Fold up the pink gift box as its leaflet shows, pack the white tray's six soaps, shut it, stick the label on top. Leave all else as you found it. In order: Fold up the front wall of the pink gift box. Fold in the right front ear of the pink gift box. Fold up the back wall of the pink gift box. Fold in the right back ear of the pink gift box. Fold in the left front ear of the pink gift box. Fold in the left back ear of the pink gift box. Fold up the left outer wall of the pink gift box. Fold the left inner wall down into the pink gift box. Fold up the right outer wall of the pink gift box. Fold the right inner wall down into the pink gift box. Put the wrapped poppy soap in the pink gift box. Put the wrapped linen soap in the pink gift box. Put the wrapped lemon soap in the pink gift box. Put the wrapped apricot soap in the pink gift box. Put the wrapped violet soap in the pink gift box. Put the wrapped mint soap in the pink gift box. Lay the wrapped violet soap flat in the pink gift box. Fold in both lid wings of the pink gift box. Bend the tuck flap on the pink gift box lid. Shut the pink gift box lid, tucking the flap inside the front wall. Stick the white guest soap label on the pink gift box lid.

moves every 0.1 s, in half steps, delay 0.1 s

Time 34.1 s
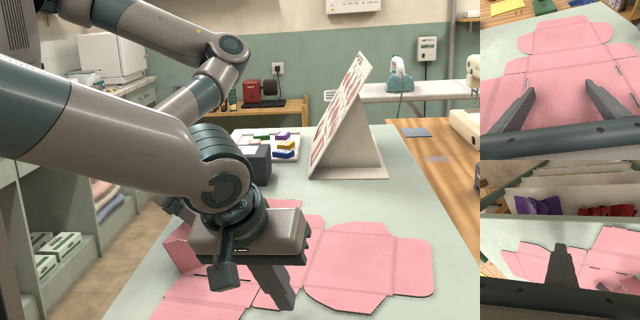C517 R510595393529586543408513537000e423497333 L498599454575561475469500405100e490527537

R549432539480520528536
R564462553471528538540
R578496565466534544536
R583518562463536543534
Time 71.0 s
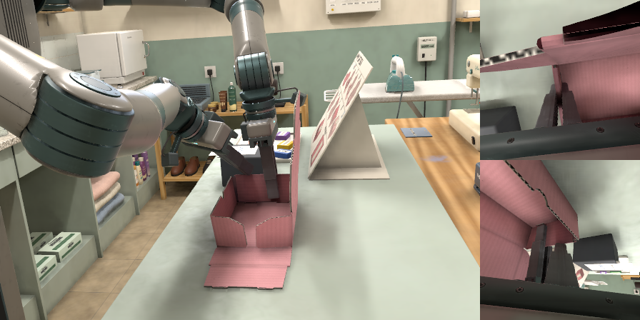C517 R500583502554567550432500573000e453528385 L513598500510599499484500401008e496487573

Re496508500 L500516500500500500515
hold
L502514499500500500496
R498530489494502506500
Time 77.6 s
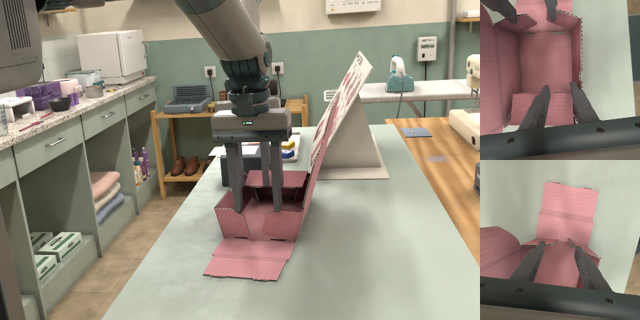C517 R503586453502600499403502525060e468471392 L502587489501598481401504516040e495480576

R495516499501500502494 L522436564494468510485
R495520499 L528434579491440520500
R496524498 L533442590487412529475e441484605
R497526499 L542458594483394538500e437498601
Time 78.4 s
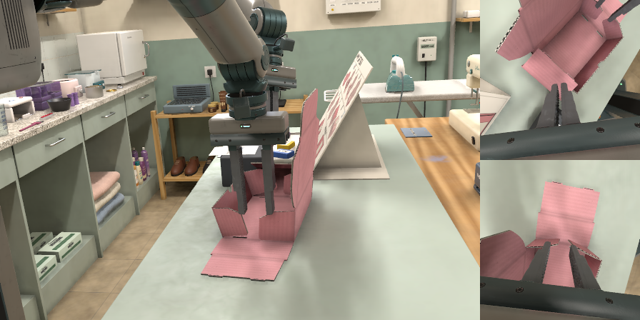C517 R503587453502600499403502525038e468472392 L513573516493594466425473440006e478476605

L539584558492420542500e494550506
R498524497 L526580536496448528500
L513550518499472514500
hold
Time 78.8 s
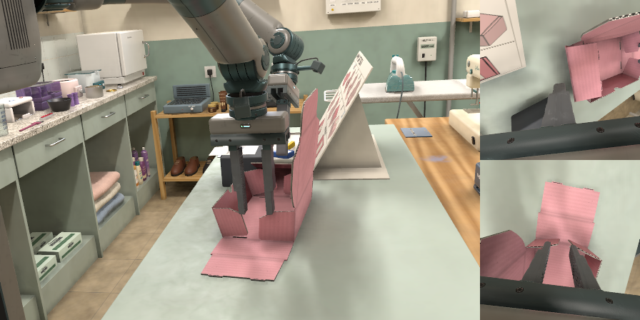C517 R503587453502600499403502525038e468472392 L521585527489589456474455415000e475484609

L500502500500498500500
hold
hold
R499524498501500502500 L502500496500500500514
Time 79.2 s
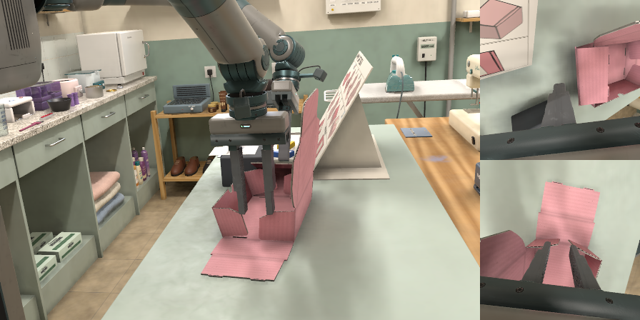C517 R503587453502600499403502525038e468472392 L521587528489589455479454414000e475485609

R499526498499502494500 L507496484495502499512
R501528497496506486495e502516503 L510494471488504496514
R502528496497506479500e502514503 L505496462484504493500
R502528496496504477495e502520503 L497502460483500494523
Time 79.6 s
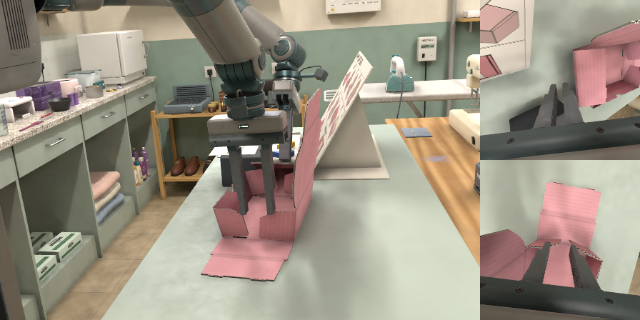C517 R503588453508600497404509527031e468471392 L522587525490587452477451416028e475486608

R500526496497502483500e502522503 L488506456481496495500
Re501526497 L487504454482494497500
L486500450483494499500
L485496448487498501497
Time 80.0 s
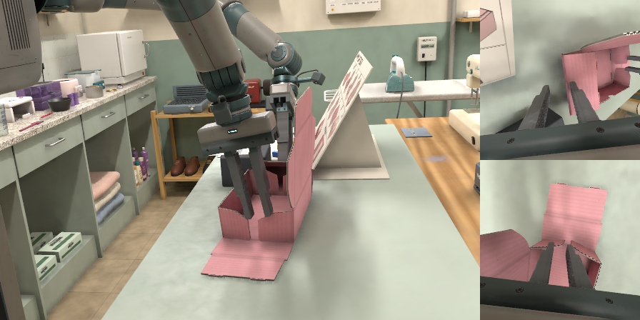C517 R504589453519598494406519527025e468472392 L521588519492582444477444421040e474490609

L485494451491500501500
L487494454496500500500
L486494457
L488496461
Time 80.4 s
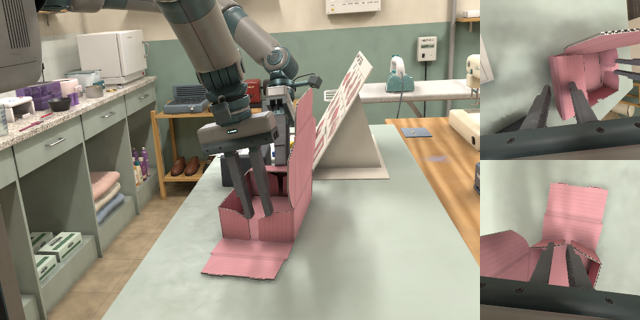C517 R504589453519598494406520527025e468472392 L519587510493578438478439424037e476491607

L488502465
L492506467503500501513
L500512472519500496500e540468453
L507514477538500489500
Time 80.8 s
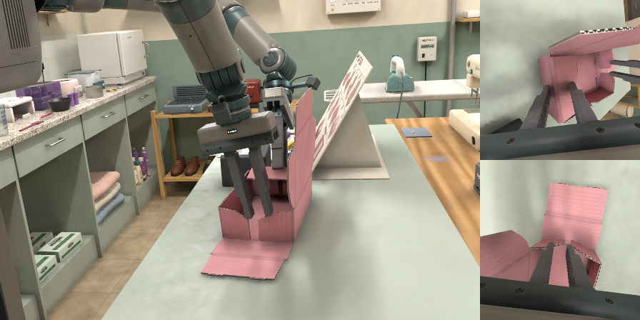C517 R504589453519598494406520527025e468472392 L517587505493579439478439424042e478491605

L516514484555500483494e574414398
L519518489565500480490e571436385
L520526495569500480500e565474382
L520536495567500479495
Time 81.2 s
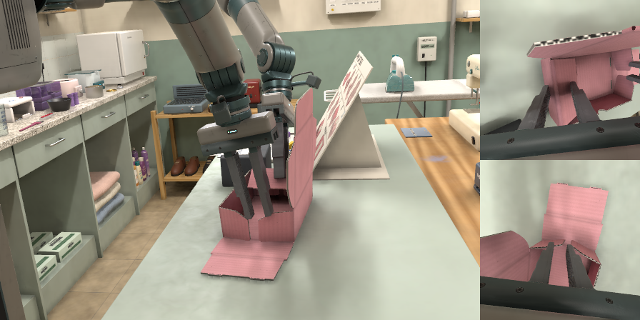C517 R504589453519598494406520528025e468473392 L518590502499593463474464411041e488480590

Re501518497 L516544500560500480500e547526384
L511546503550500482500e534540401
L507534503532500488500e519536438
Le508524467
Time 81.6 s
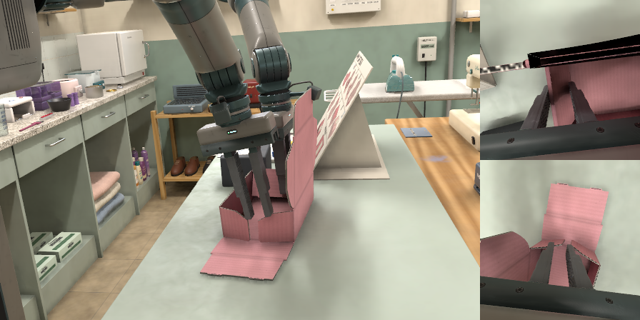C517 R504589453519598494406519528025e468473392 L521597502510600498471501404036e497481571

L501504506
L502498508497500499490e494514517
L503498512494498501490e491512528
L502496508490500503490e488512535
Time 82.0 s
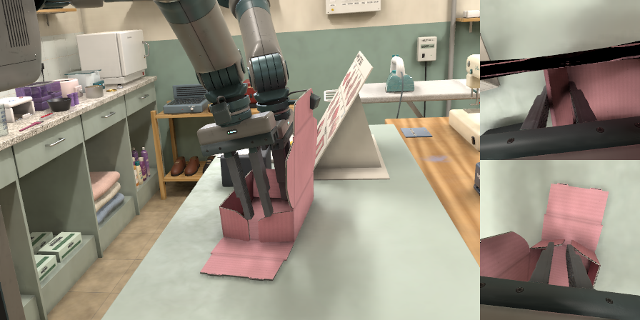C517 R504589453519598494406519528025e468472392 L522599503513599505471508405029e497484568

L501496506490500503490e489506532
L501496502490500503491
L500498500494500501492
L499496498496500500495
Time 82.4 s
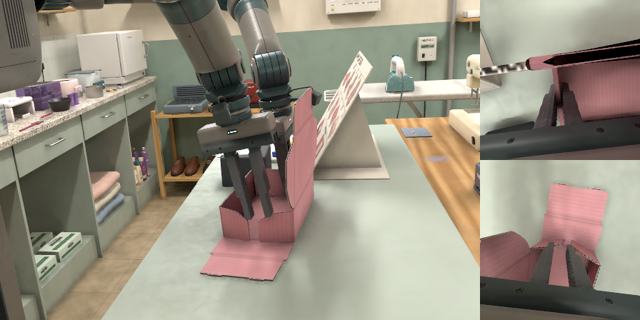C517 R504589453519598494406519528025e468473392 L522598505510599498471501404009e495486575

L499496498500500500495
hold
hold
L499500498497498499500
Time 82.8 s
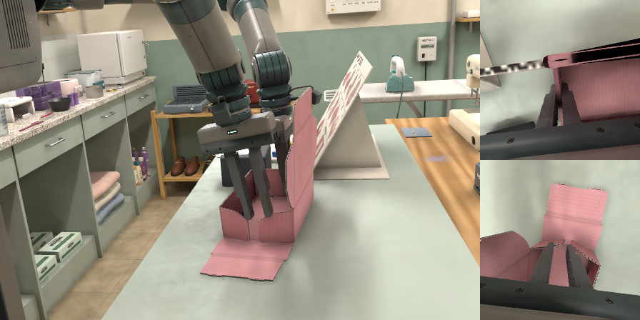C517 R504589453519598494406519528025e468473392 L522598505510599498471501404008e495485575

hold
hold
hold
R497492502
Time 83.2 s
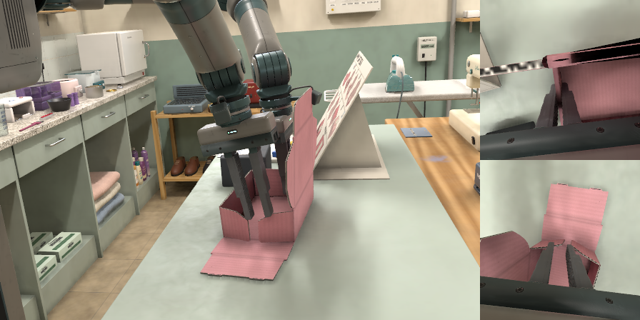C517 R504589453519598494406519528025e468473392 L522598505510599498471501404008e495486575

R496464505504500502503
R492440530508506498503
R486428555516514488490
R477444586535530477500e491534466 L495494499500500500500
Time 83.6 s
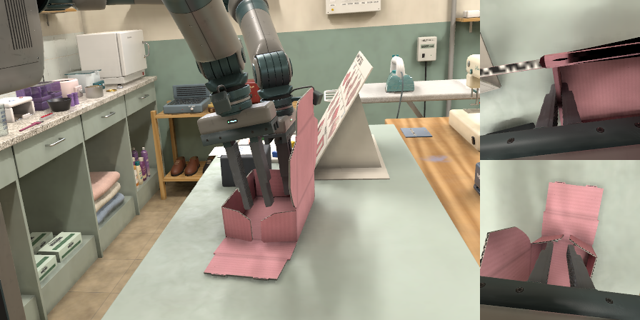C517 R504583456519598496407519530022e468470391 L523598505510599497472500404008e495486576

R478466599554544466493e482606434 L496496500e501504495
R485484607570554461500e474656425 Le501504495
R496488610580556462492
R502490613584552466500
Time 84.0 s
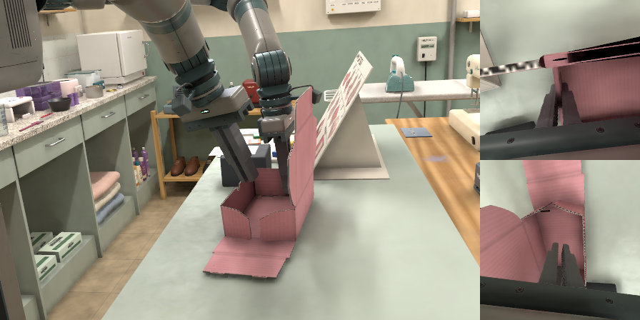C517 R501577473539590518422522559000e466481383 L522598505510599497472500404008e495486576

R506492608582546470500
R505494574559532479500
R501496537e470582497 L497498499
R501496509513506495500e488526496
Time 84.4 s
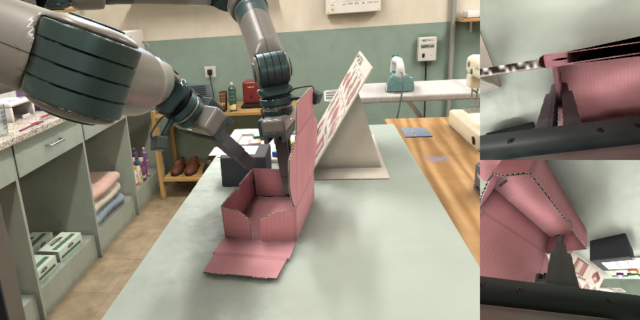C517 R502576489559570540442502582000e458512379 L522598505510599497472500404008e495486576

hold
hold
R497500499
hold
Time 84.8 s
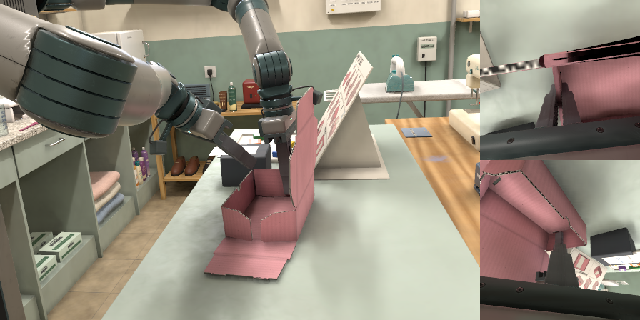C517 R502576490560568541443500582000e456515378 L523598505510599497472500404008e495486575

hold
R497500502
hold
R497500502
hold
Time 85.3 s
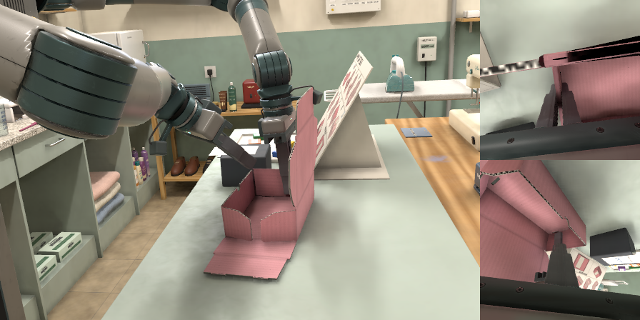C517 R502576490560568542443500582000e456516379 L523598505510599497472500404008e495486575

hold
hold
R513500537 L501508497500502500500
R528502574e529504576 L503516498500504500500
R541512604e536508604 L503516498
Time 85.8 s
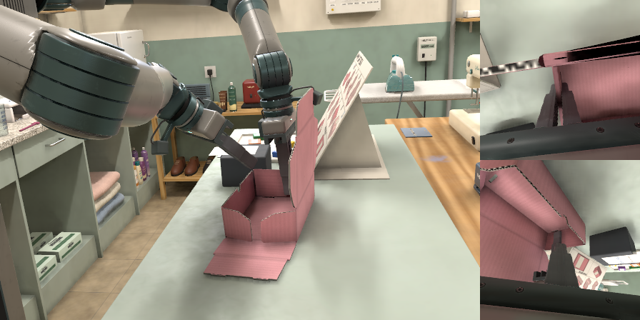C517 R503576493560568542443500582000e457516380 L523599504510599497471500404008e495486575

R546522601e529512604
R535534570e513520573
R518536531
R504534502
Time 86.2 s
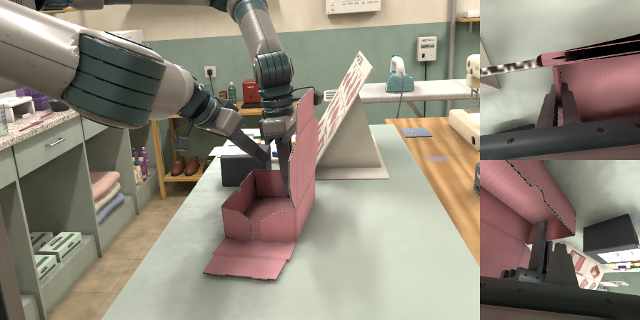C517 R510580509560568541443500582000e462518397 L523599504510599497470500405008e495486575

R498530489
R497528488
R497532488
R498532489
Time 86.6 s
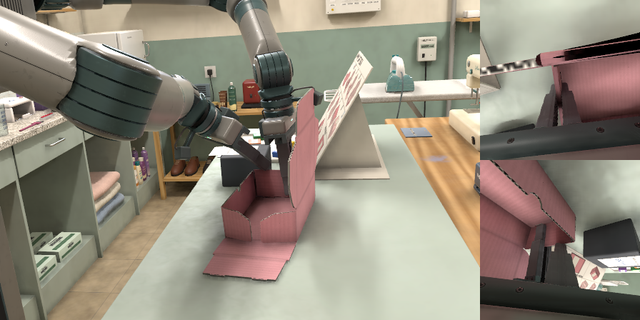C517 R510583509561567543443500582000e461522398 L523599504510599497470500405008e495486575

hold
hold
hold
hold
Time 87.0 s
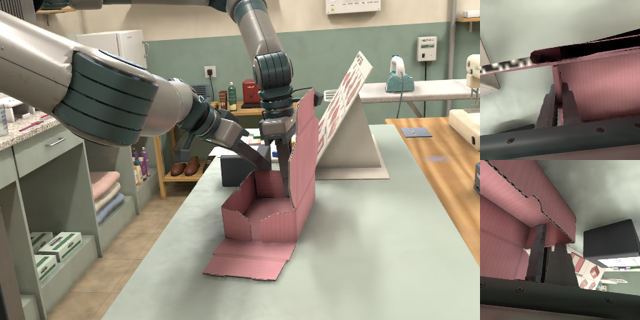C517 R510584508562566543443500582000e460523397 L523599504510599498470501405009e495487574

hold
hold
hold
L502512499498500501514
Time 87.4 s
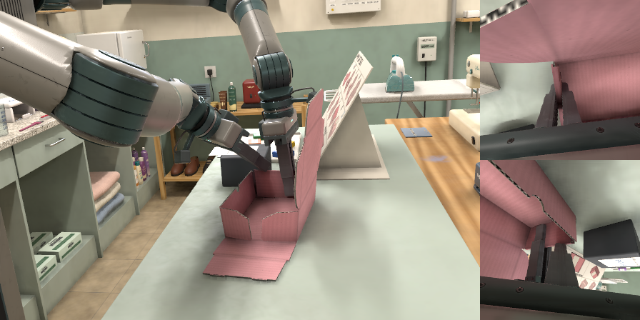C517 R510584508562566544443500582000e460523396 L523599504511599498470501405009e495487574

hold
L502506499498500501487
hold
hold
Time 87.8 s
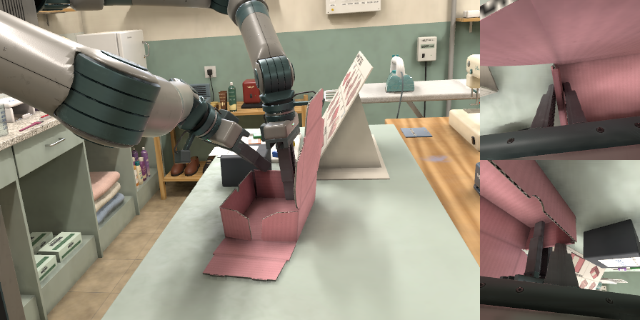C517 R510584508561566544443499582000e460523396 L523601504510599497470500405010e495488574

hold
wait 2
L498498501500500500503
hold
hold
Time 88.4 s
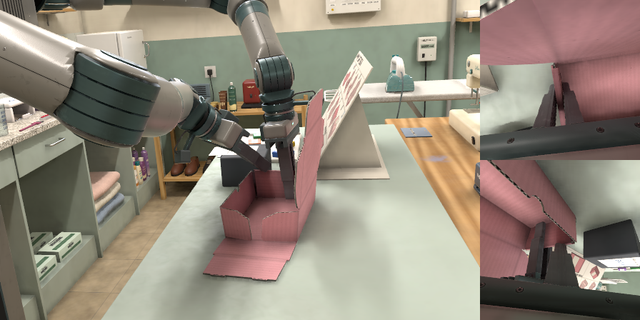C517 R510584508561566544443499582000e460523396 L523601504510599497470500405013e495488574

hold
hold
hold
hold
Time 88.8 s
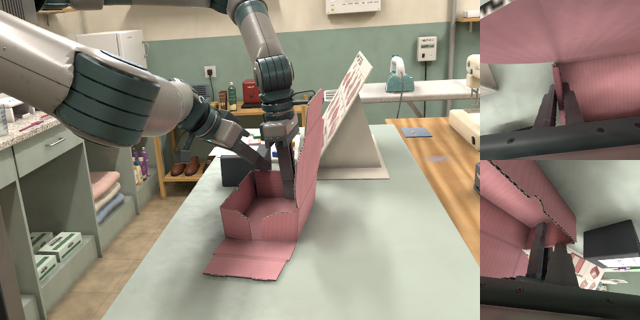C517 R510584508561566543443499582000e460523396 L523601504510599497470500405013e495487575

hold
hold
L500500500
hold
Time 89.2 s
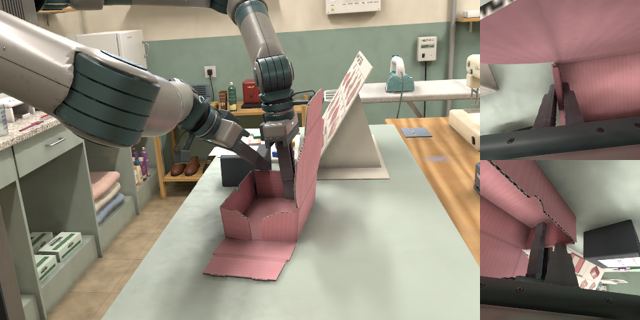C517 R510584508561566543443499582000e460523396 L523601504510599497470500405013e495487575

hold
L500500500500500500509
hold
hold
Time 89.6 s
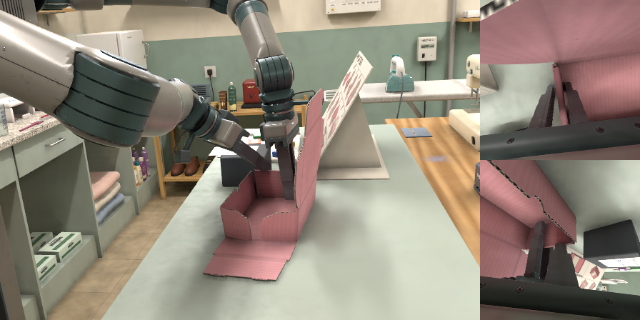C517 R510584508561566543443499582000e460523396 L523601505510599497470500405022e495488575

hold
L499490498
L499460498
L497426499502500503500e499452510
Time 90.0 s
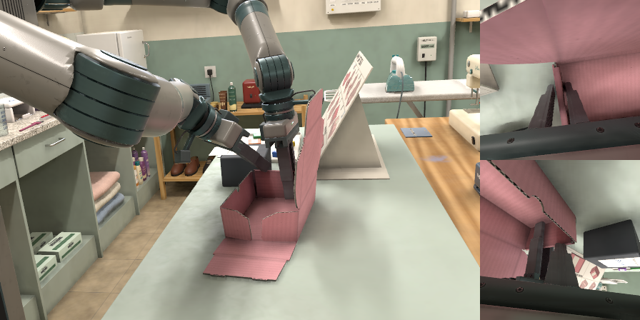C517 R510584508561566543443499582000e460523396 L523600505510599497470500405022e495487575

L498404501505500513500e503440501
Re501504506 L496408505508500521500e503444493
L499440510506500518500e500466500
L502476515e500488500
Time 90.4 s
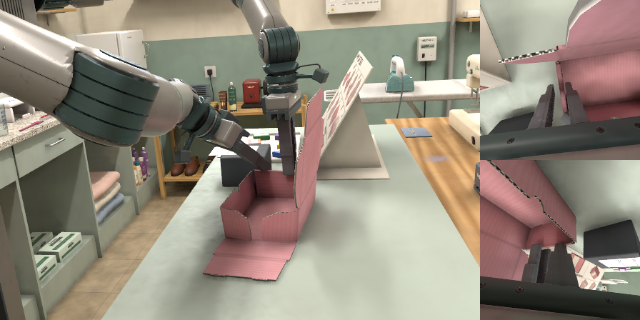C517 R510584508561566543443499582000e459523396 L523585505503600500470500405022e495479576

L504512514
L502532508
L498538501
L499530498
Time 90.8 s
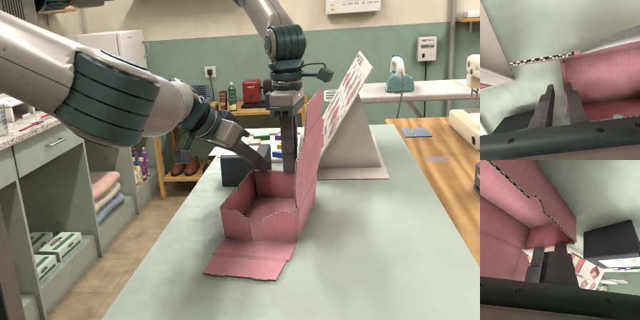C517 R510584508561566543443499582000e460523396 L523586507500600500470500405022e495478576

L500530500
L500530500
hold
hold
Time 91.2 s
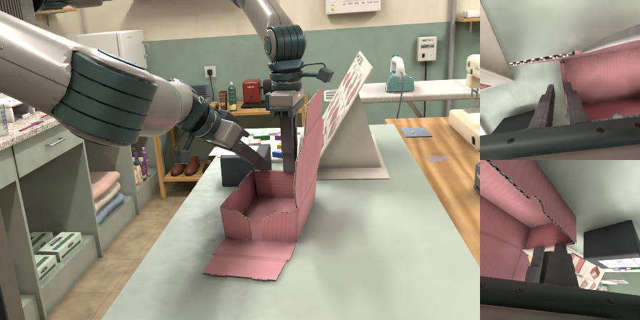C517 R510584508562566543443500582000e460523397 L523586507500600499470499405021e495479576

R502510496 L500504500
R504492500496498505500 L500482500
R504474500e517462506 L500476500
R500456493 L493476497500504500505
R478450459 L463472492497524499500
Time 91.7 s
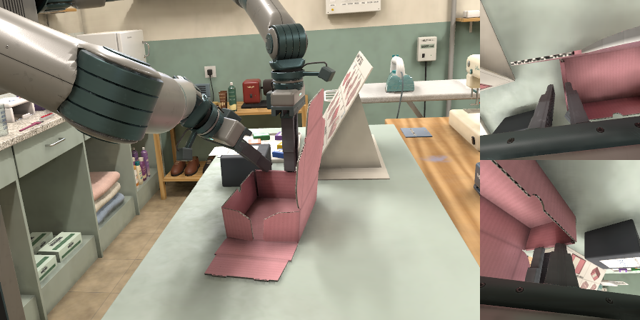C517 R512583508560568543442500582000e462519396 L524584507500600500470500405022e494477577

R459458420496498500514e489464423 L434470483495550499505e494482513
R451470387483492503511e490438406 L429474468490580499500e497486507
R454478376469482507508e499404412 L442490453488602500504e503498493
R463488371459474510500e503378424 L461514451486614499500e506518487
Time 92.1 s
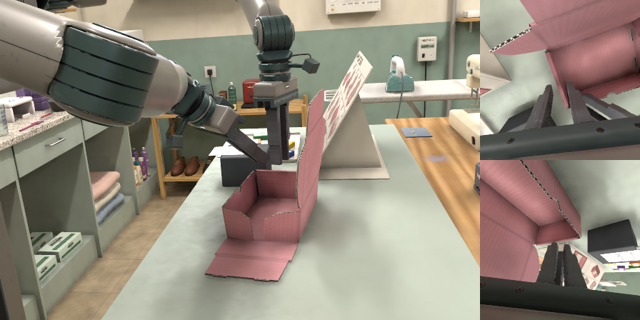C517 R506576498559569541441502581011e460514386 L516580505500600497447497415029e493475579

R471496369456468512512e500368433 L472536456484618496504e506532487
R475500368455466515500e494368439 L484552470482618492500e504542495
R477502367456466517512e490370448 L491560482482616490503e501546495
R478504366457464518500 L497564490484606489500
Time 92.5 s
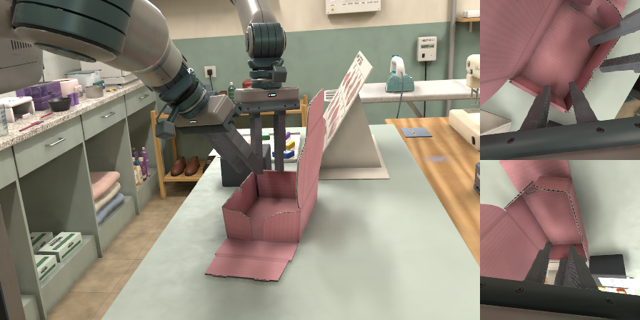C517 R501575475548581532428517567034e460493374 L511585497497599489405493469037e494478578

R480512368460462519510 L497566495486592488500
R488536382463462520500 L499560498489560490500
R497568402465464519500e505464513 L499552498494530494500
R508598432476476514500e514512524 L500542500e501530490
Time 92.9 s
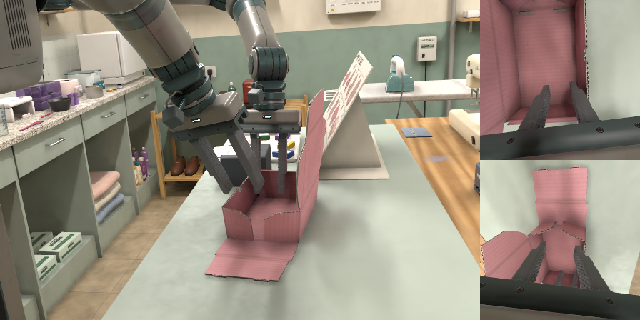C517 R498577453534592520413522544056e457475366 L510596496495598483403499525040e494486578

R517608462e515550529 L497534499e504522484
R516582504 L498526501
R519546540 L498528501
R522516564499500498500 L498530501
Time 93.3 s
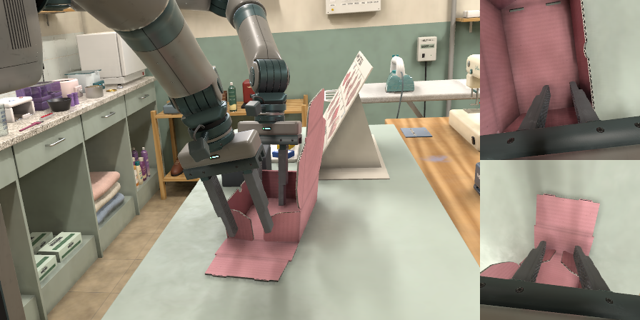C517 R500595446526596514408520533056e461481373 L511601496495598482404500529040e494489577

R522504568
R518502554
R510500529
R497500483e496492489
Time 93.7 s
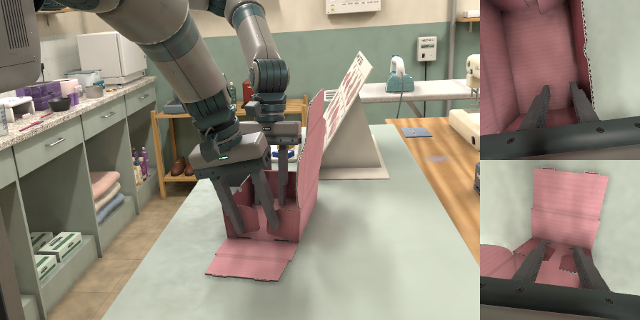C517 R503596456526596513408521533056e464484380 L511601496495598482404500529040e494490576

R482498443500498500497
R471490405496488500500e462486420
R467482389492474502487e452478403
R470480399483444503500e466456434
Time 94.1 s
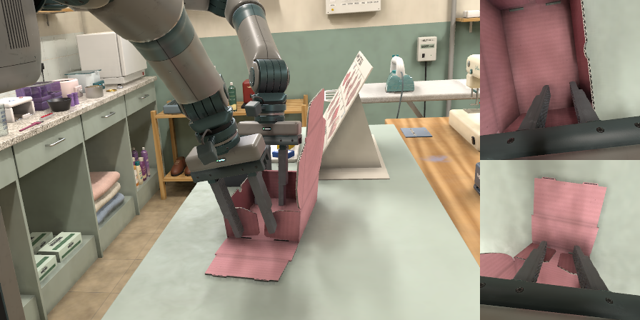C517 R501596449526596513407521530053e462482374 L511601496495598482404500529040e494489576

R476484421474416506487e486436476
R483484440469398507500e502426508
R484490446470394508487e507436519
R487492447474394511500e506446518
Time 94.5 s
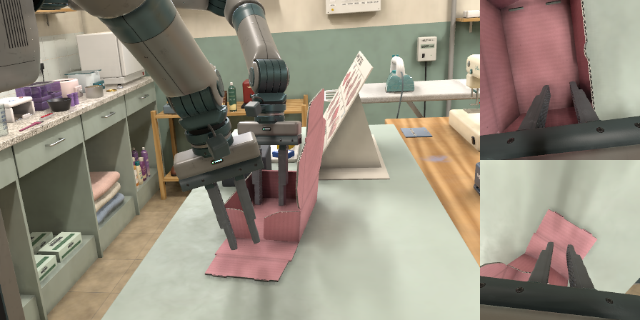C517 R496592433518598509404520478014e457470367 L511601496495598483404500529040e494489576

R487498447477396512500e505464516
R486504450479396512486e495500491
R486512453482398513500e485532471
R487516454486400515500e482558462
